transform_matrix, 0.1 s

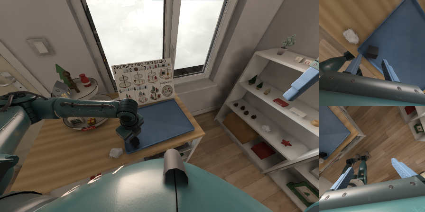R 328 -332 424, 0 0 -100, 0 -100 0, 110. L 350 164 113, 9 13 -99, 86 -51 1, 58. Base. Head 6 46. Camera 109 8 579, 69 7 -72, 11 -99 0
right matrix: 1.000 0.000 0.000 0.328 0.000 -1.000 0.000 -0.332 0.000 0.000 -1.000 0.424; gripper: 0.110
left matrix: 0.507 0.858 0.088 0.350 0.847 -0.514 0.133 0.164 0.159 0.007 -0.987 0.113; gripper: 0.058
base: 0.000 0.000 0.000
head: 0.105 0.800

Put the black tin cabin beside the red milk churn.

left matrix: 0.510 0.856 0.088 0.354 0.845 -0.517 0.133 0.169 0.159 0.006 -0.987 0.083
head: 0.105 0.797
